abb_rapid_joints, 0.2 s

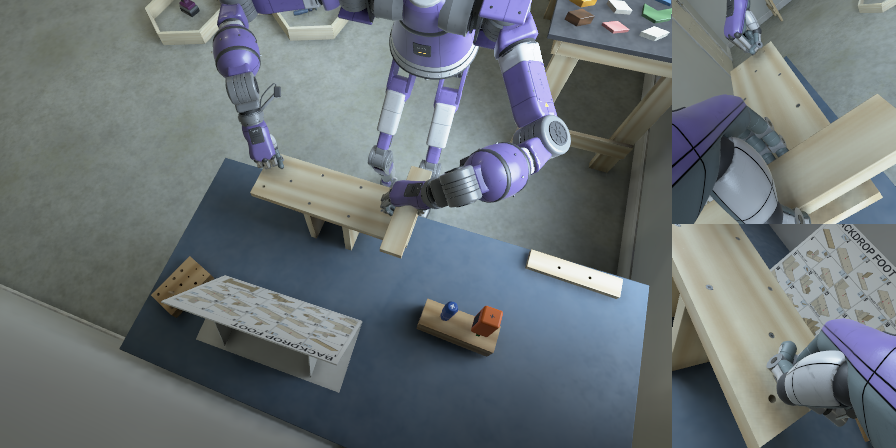R joints 98 75 -77 109 85 -50 -2, 500 -281 181, 0 -1 -100, 82 58 -1, 0, tips 39 80 88, 21 44 63, 6 41 64, -10 38 59. L joints 92 36 -49 84 -85 89 132, 531 112 234, -2 1 -100, 1 100 1, 48, tips 15 -13 124, 21 -76 125, 4 -76 125, -13 -76 121. Torso joints 423. Base. Camera 1007 196 1194, -36 -22 -91, -37 93 -8
T_ROB_R: MoveAbsJ [98.0,75.4,-77.4,109.5,84.7,-49.7,-1.8], vmax, fine, tool0;
T_ROB_R: g_MoveTo 0.0;
T_ROB_R: Set_thumb [39.4,80.2,88.1];
T_ROB_R: Set_index [20.9,43.7,63.4];
T_ROB_R: Set_middle [5.6,40.6,64.1];
T_ROB_R: Set_ring [-10.1,37.7,58.8];
T_ROB_L: MoveAbsJ [92.1,35.5,-49.2,84.4,-84.9,89.2,132.3], vmax, fine, tool0;
T_ROB_L: g_MoveTo 48.1;
T_ROB_L: Set_thumb [14.6,-12.8,124.4];
T_ROB_L: Set_index [21.2,-75.7,125.4];
T_ROB_L: Set_middle [4.1,-76.2,125.2];
T_ROB_L: Set_ring [-12.6,-76.5,121.4];
Set_torso [423.0];
Set_base [0.0,0.0,0.0];

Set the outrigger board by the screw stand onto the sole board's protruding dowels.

T_ROB_R: MoveAbsJ [97.3,75.2,-77.7,109.0,84.4,-48.9,-2.1], vmax, fine, tool0;
T_ROB_R: Set_thumb [38.1,83.3,85.4];
T_ROB_R: Set_index [21.0,41.9,63.7];
T_ROB_R: Set_middle [5.6,40.7,64.1];
T_ROB_R: Set_ring [-10.1,37.7,58.7];
T_ROB_L: MoveAbsJ [91.6,35.5,-49.3,84.4,-85.1,88.9,132.0], vmax, fine, tool0;
T_ROB_L: g_MoveTo 33.1;
T_ROB_L: Set_thumb [15.6,-44.0,117.4];
T_ROB_L: Set_index [20.8,-59.8,122.4];
T_ROB_L: Set_middle [4.3,-66.2,122.3];
T_ROB_L: Set_ring [-12.5,-72.5,120.6];
Set_base [0.3,0.0,0.0];
